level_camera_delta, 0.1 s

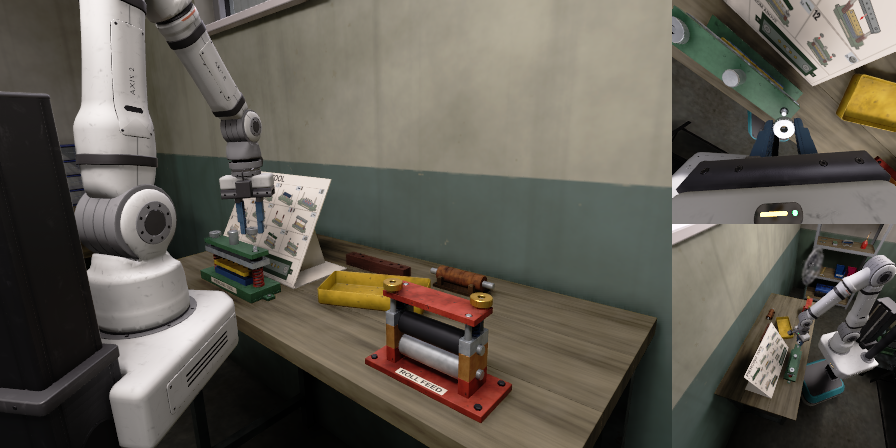R -202 237 913, 1 100 -1, 100 -1 -2, 28. Base. Camera 402, -1 25 97, 100 5 0

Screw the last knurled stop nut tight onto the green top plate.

R498513501501499500472 B500500500
